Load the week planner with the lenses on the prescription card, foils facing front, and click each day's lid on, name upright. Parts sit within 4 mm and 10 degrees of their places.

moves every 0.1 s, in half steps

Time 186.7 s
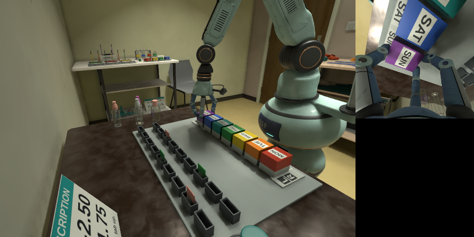C524 R525575436496600497409495458053t500440647i517514648m483514647e571437437

Rt500498500i502501500m498501500
Rt500495500i504500500m496500500
Rt500491499i515505499m484505499
Rt500480498i539518496m460518497
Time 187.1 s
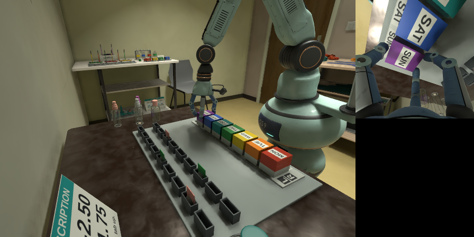C524 R525575436496600497409495458064t500434647i521516648m478516647e571437437

Rt500483499i539519497m461519498
Rt500492500i526513498m475513498
Rt500501501i510505500m491504500
Rt500506501i502500501
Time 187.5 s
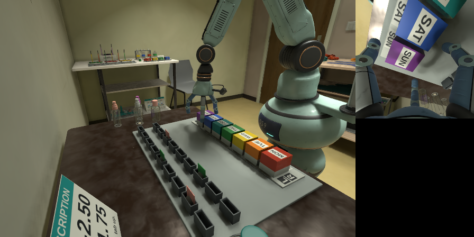C524 R525575436496600497409495458127t500419646i558534646m443534646e571437437

R500496500t500509500
R500488500t500510500i499499500
R500466500t500509500
R502436499t500506500
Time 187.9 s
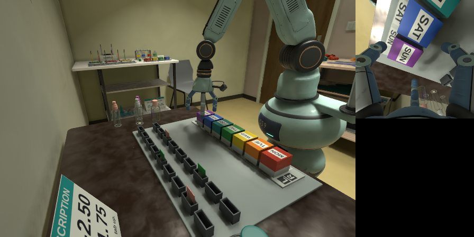C524 R525571436496600497410495458119t500431647i557533647m442533647e574436437

R505414502
R512400505501500497500
R527400513503498496500
R545408522504498496500
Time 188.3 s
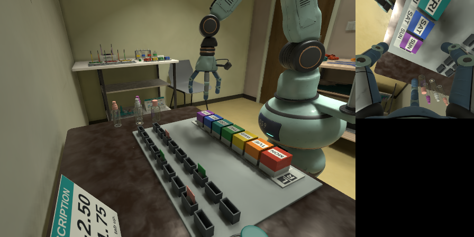C524 R528551437497600497410496457117t500434647i557533647m442533647e592427437

R557436525504500494500
R558470527504500494500
R544494520
R521502510
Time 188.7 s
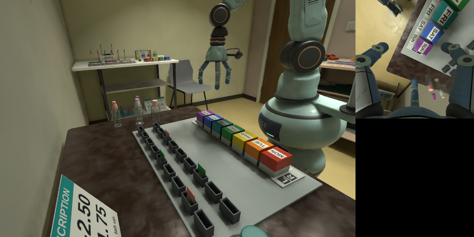C524 R540542443500600500410500457117t500434647i557533647m442533647e606424437

hold
hold
hold
hold
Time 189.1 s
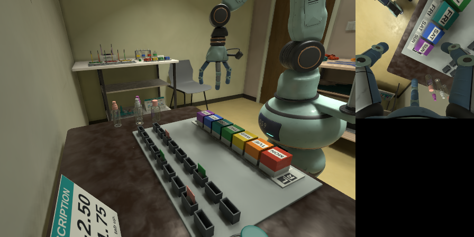C524 R540542443500600500410500457117t500434647i557533647m442533647e606424437

hold
hold
hold
hold
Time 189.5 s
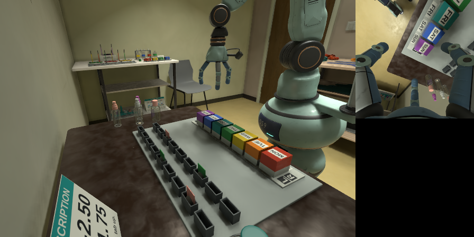C524 R540542443500600500410500457117t500434647i557533647m442533647e606424437

hold
hold
hold
hold
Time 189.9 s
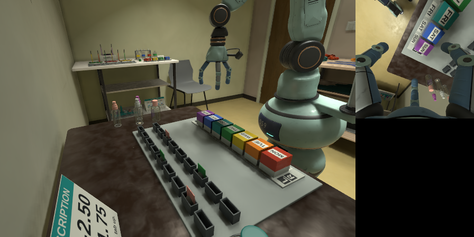C524 R540542443500600500410500457117t500434647i557533647m442533647e606424437

done
